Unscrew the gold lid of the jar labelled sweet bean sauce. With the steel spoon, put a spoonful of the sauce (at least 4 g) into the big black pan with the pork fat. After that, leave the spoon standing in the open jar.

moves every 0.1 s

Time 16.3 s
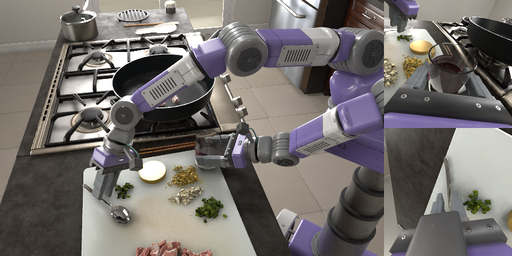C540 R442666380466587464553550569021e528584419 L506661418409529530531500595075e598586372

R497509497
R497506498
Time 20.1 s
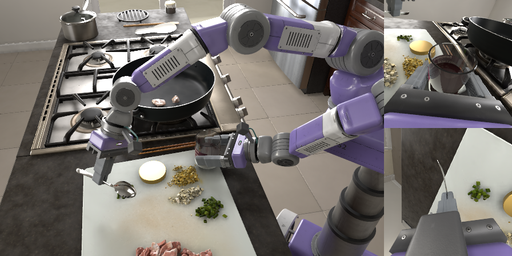C540 R442653381465586464553550569001e529574425 L506661418409529530531500595075e598586372

Re495504514
hold
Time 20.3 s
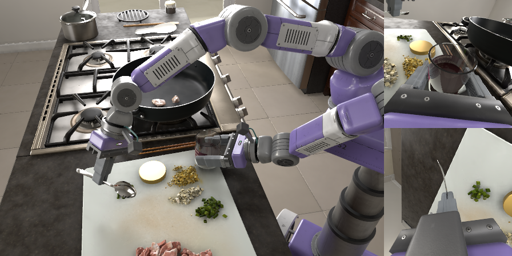C540 R442653381465586464553550569001e528575428 L506661418409529530531500595075e598586372

Re496505511
Re496506514
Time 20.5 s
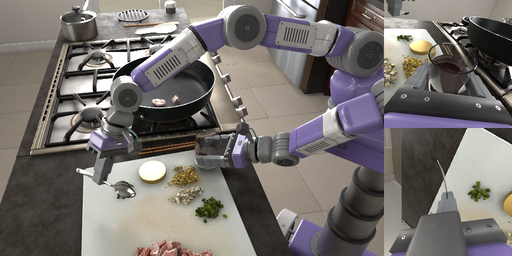C540 R442653381465586464553550569001e527575430 L506661418409529530531500595075e598586372

Re496507514
Re496508512
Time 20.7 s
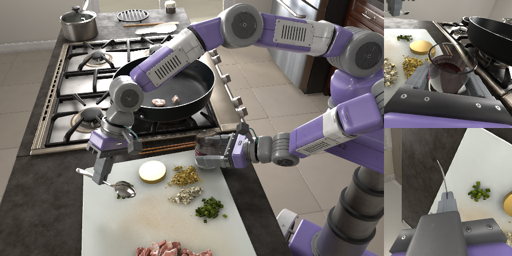C540 R442653381465586464553550568001e526577433 L506661418409529530531500595075e598586372

Re497508512
Re497509512
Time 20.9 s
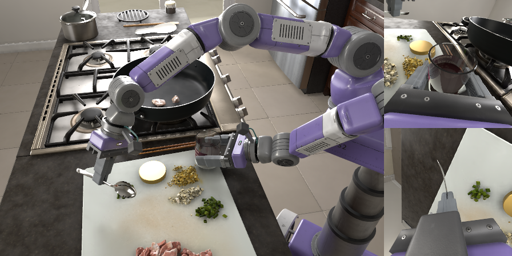C540 R442653381465586464553550568001e526579436 L506661418409529530531500595075e598586372

Re497510511
Re497512511
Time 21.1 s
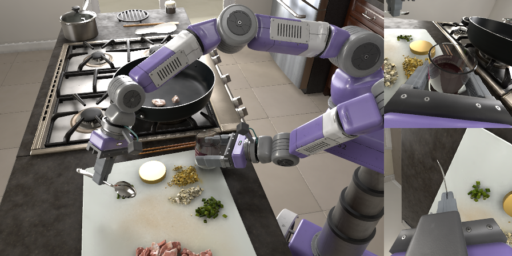C540 R442653381465586464553550568001e525581439 L506661418409529530531500595075e598586372

Re497513510
R503497503499498501500
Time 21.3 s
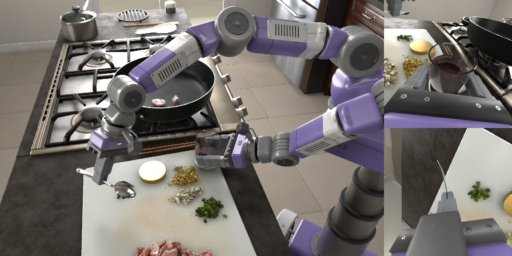C540 R442653381465586464553550569001e525584441 L506661418409529530531500595075e598586372

R508490506498495505500
R516481510497491509500e508474538
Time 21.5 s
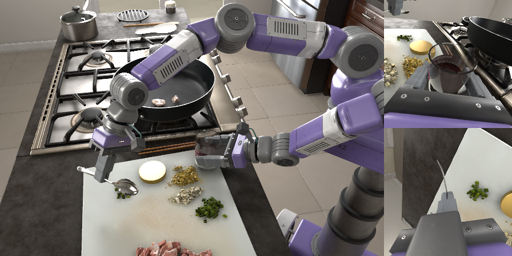C540 R444651382463585461549553570001e525581446 L506661418409529530531500595075e598586372

R525475516495488513500
R530470519494485517500
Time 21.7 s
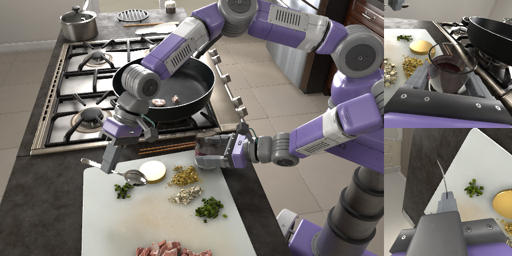C540 R449645386459579455537560571001e528573456 L506661418409529530531500595075e598586372

R536467522494483521500
R540466524494482524500
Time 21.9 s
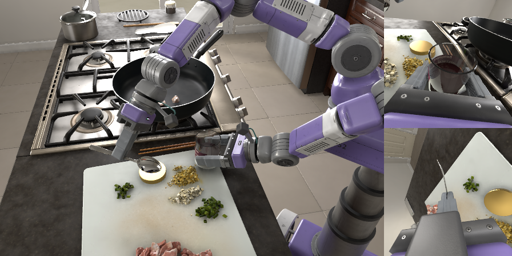C540 R457638391453570446517567572001e535564467 L506661418409529530531500595075e598586372

R542468525495483525500
R542471525495484527500e537467528
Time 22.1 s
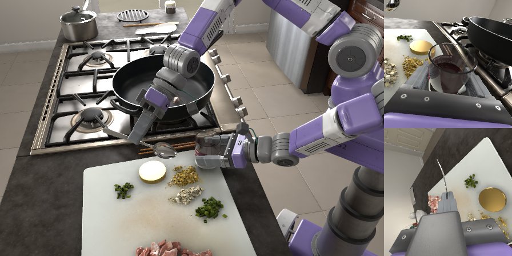C540 R466631396448558438495571571001e543556476 L506661418409529530531500595075e598586372

R543475525495486528500e534469516
R543479526496488528500
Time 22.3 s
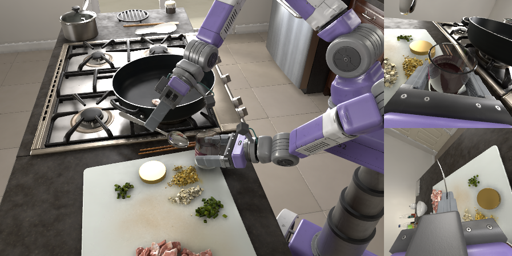C540 R476625402444544430472569566001e551549480 L506661418409529530531500595075e598586372

R541483527496489529500
R540488527496491529500
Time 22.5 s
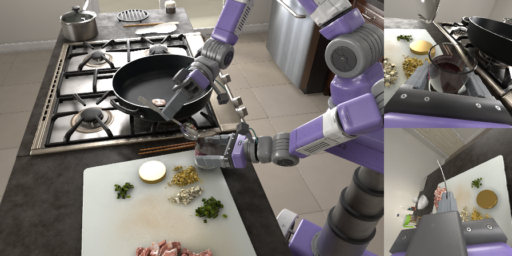C540 R486621408442530424452563561001e556546483 L506661418409529530531500595075e598586372

R536495523497493527500
R529505517499495524500e499519519
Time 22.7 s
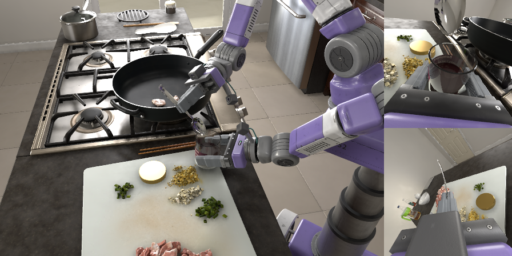C540 R494620413442516420437553557001e559547487 L506661418409529530531500595075e598586372

R518518510500496519500e490529518
R510526503501497513500e487537519
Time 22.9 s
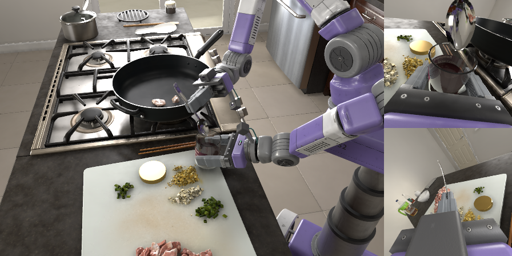C540 R499623415442508419428542555001e557554491 L506661418409529530531500595075e598586372

R506529501502498509500
R504528500502498506500
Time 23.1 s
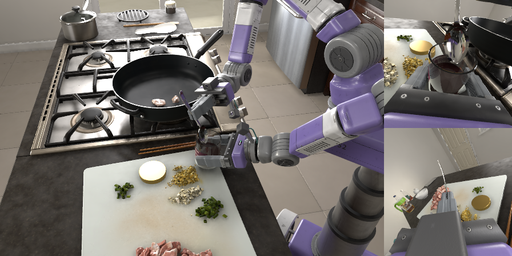C540 R500630415443504418424536555001e554562495 L506661418409529530531500595075e598586372

R502524500501498504500
R501520500500499503500
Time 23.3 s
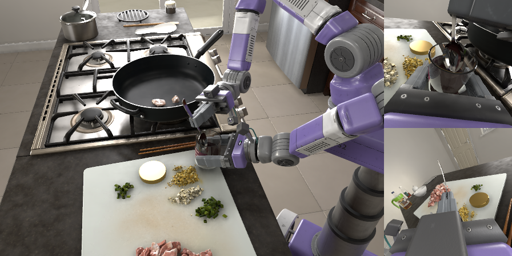C540 R501634415444504417423534554001e552569497 L506661418409529530531500595075e598586372

R503517499499500501500
R505514498498500498500
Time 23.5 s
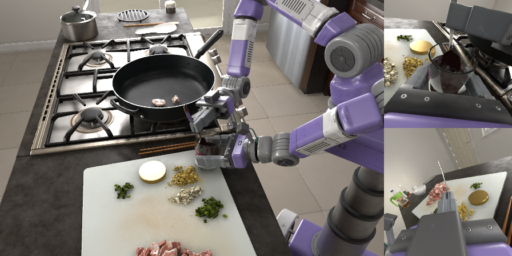C540 R501639415444502417422532553001e551573498 L506661418409529530531500595075e598586372

R507509497496500495500
R507505497494501492500
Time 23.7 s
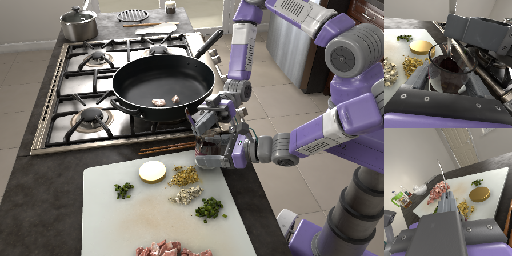C540 R503641414444501417423537552001e550576499 L506661418409529530531500595075e598586372

R503503498494501488500
R498503500494501485500
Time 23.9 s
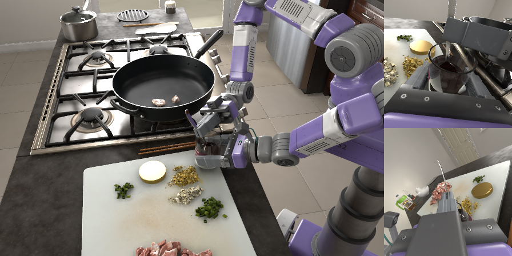C540 R504642414444502417427546551001e550577499 L506661418409529530531500595075e598586372

R493501501495501483500
R489499502497502482500
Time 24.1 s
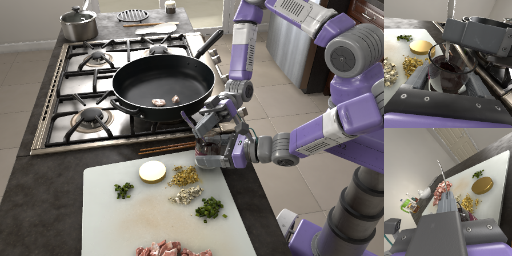C540 R502642414444506418434557549001e550574498 L506661418409529530531500595075e598586372

R488498504497503482500
R488498505496503482500 L500500500500500500519
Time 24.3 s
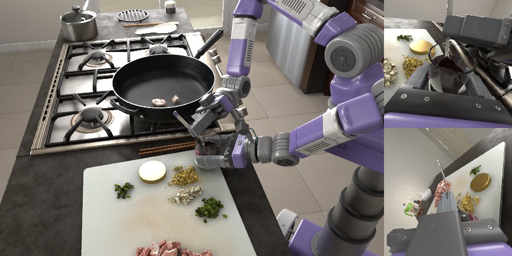C540 R499642415443512419444566549001e550570496 L506661418409529530531500595075e598586372

R489497507495504483500
R489494507493505484500e506488500
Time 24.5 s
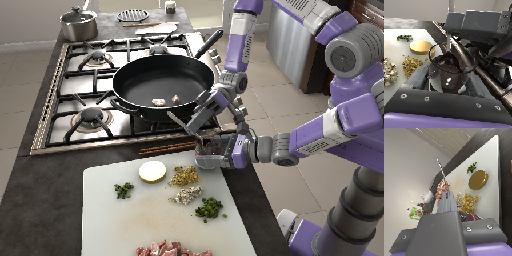C540 R497641416443517420455575548001e551567495 L506661418409529530531500595075e598586372

R491490508492506486500
R492486509491506489500
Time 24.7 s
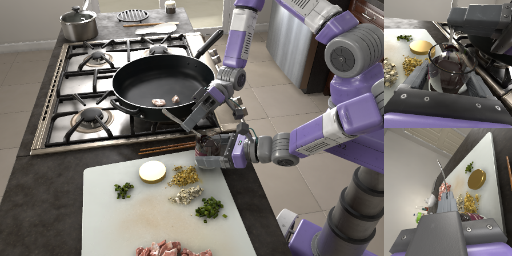C540 R495639418441518421465582545001e552564495 L506661418409529530531500595086e598586372

R493482509489504494500
R495480508488502497500
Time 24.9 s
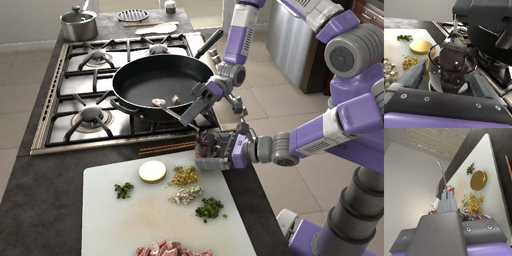C540 R493635420440515422471588539001e554562495 L506661418409529530531500595094e598586372

R497484506491502498500 L500500500
R498489504494501500500
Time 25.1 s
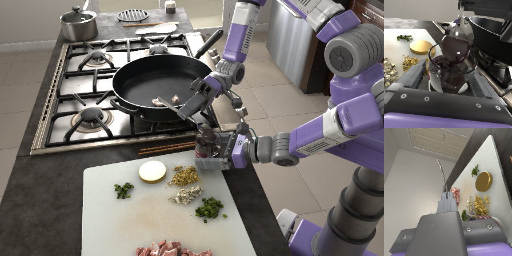C540 R493632421439510422474591533001e555562496 L506661418409529530531500595094e598586372

hold
hold
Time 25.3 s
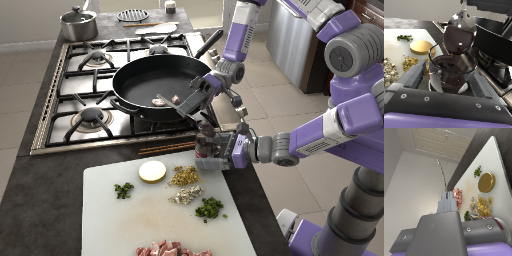C540 R492630422438508422473591530001e555562496 L506661418409529530531500595094e598586372

hold
hold
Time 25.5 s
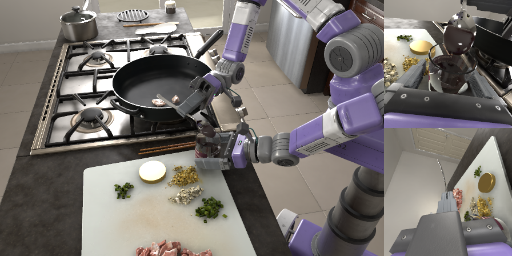C540 R492630422438508422473591530001e555562496 L506661418409529530531500595094e598586372

hold
hold
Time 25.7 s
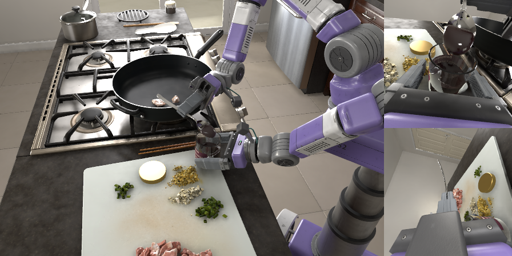C540 R492630422438508422473591530001e555562496 L506661418409529530531500595094e598586372

hold
hold
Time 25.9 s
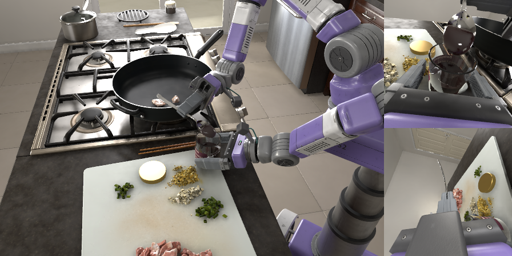C540 R492630422438508422473591530001e555562496 L506661418409529530531500595094e598586372

hold
R500496503499501499500 L509497497
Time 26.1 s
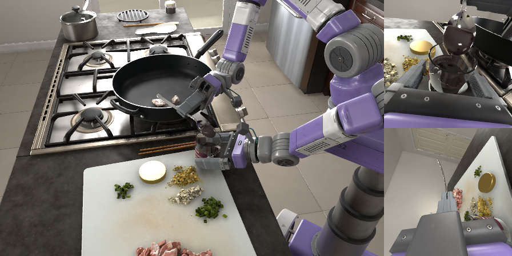C540 R492630422438508422473591530001e555562496 L506661418409529530531500595094e598586372

R499491508498503498500e503487494 L519494494
R497486515498505497500e503478487 L533489489
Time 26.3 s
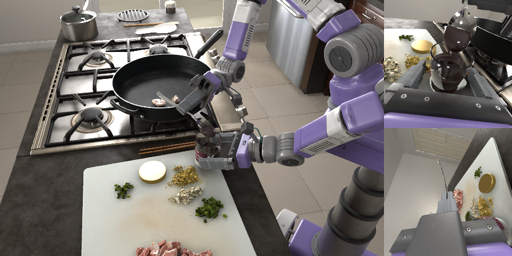C540 R492629424437508423475592530001e556559495 L510660416409530530531500595094e599583370

R495484524497506497500e505474484 L543486486
R491486536497509498500e506478486 L540487487
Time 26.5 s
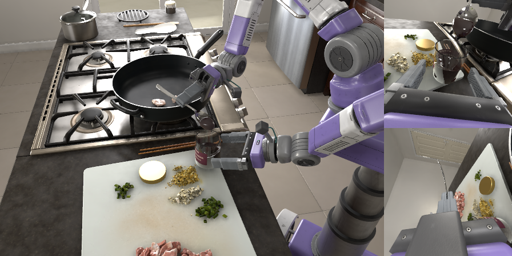C540 R491625429434508426479593529001e557553492 L520657413409529530531500595094e602577365

R486490546498512498500e506483490 L531490490
R483494554499513499500e504489493 L518494495
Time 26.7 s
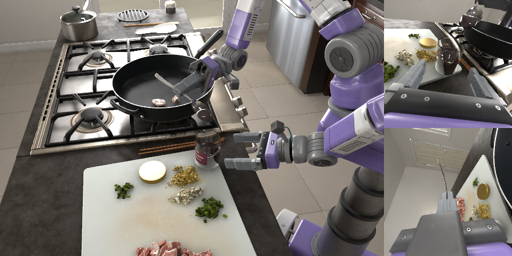C540 R488623439427508432483594529001e559549489 L527654411409529530531500595094e604573362

R481497558500514500500e504495499 L507498498
R481498559500515500500e502498500
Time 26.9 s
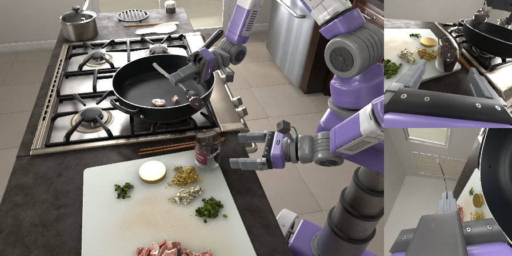C540 R484622452421508440486594531001e559548489 L529654410409529530531500595094e605573361

R482497559501514500500e501500501
R483496552505511502500e502500502
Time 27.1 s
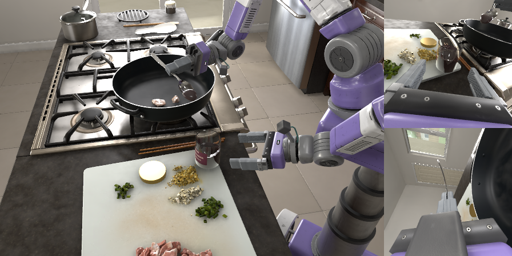C540 R480621465415508448489594533001e560548489 L529654410409529530531500595094e605573361

R485497543511508503500
R487497529521502505500
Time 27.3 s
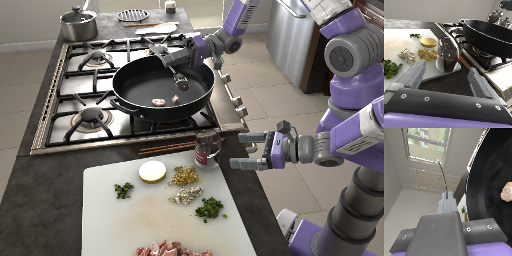C540 R477621475411510455489591541001e560548489 L529654410409529530531500595094e605573361

R488496517529497507500
R490498508533494507500
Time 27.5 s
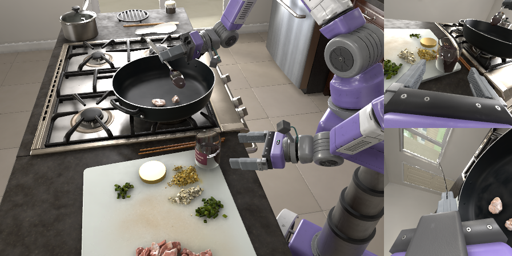C540 R474620479412515455484579559001e560546488 L529654410409529530531500595094e605573361

R491500505535493507500
R492503503536493507500
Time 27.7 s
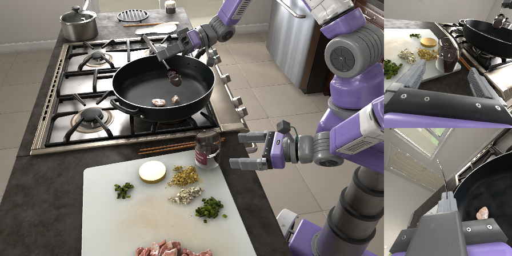C540 R472620480413523456476559577001e560545486 L529654410409529530531500595094e605573361

R493506503536493507500
R493510503536492507500
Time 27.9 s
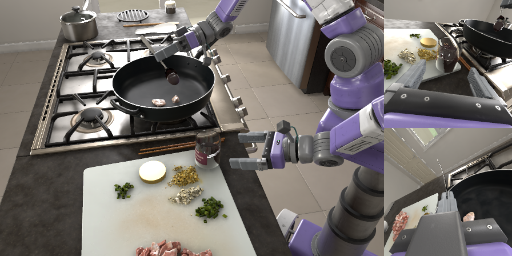C540 R470621481414530458469534589001e560543483 L529654410409529530531500595094e605573361

R494513503536492507500
R495517504536492507500
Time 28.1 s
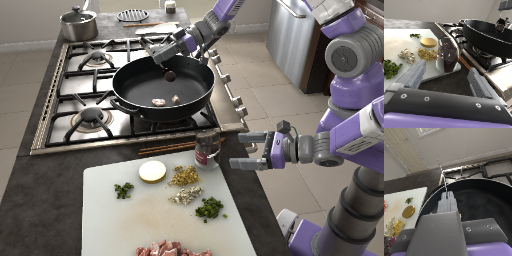C540 R469624481415537462462507592001e559543482 L529654410409529530531500595094e605573361

R495519505536492507500
R495522506536493508500
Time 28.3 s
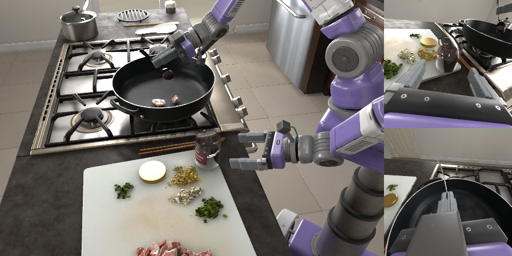C540 R468628483415542468457480588001e557543481 L529654410409529530531500595094e605573361

R496525509535493508500
R497527510533493506500
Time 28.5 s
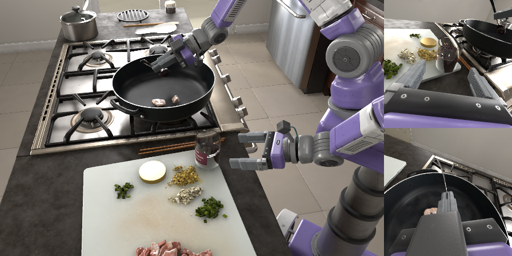C540 R467634484414544475454455576001e555546481 L529654410409529530531500595094e605573361

R497528510529494505500e489515505
R498527507521495504500
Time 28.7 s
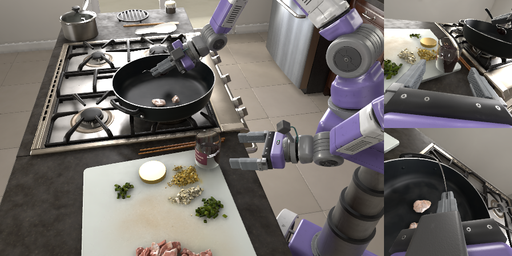C540 R466640486413546481453437562001e553549482 L529654410409529530531500595094e605573361

R499526505512497503500
R499522502505499501500
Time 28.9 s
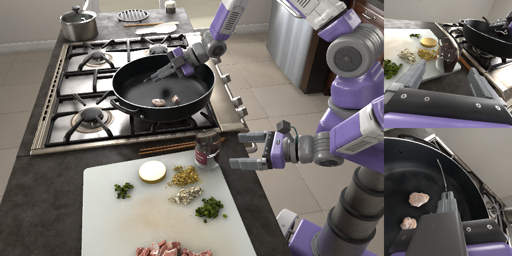C540 R466646488413546483453430554001e550553484 L529654410409529530531500595094e605573361

R499518500
R500514500
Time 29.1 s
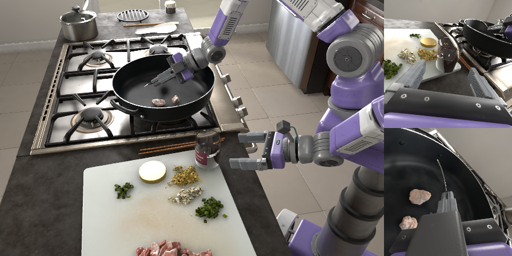C540 R466650488413546484453430553001e548556484 L529654410409529530531500595094e605573361

R501512500
R500509500
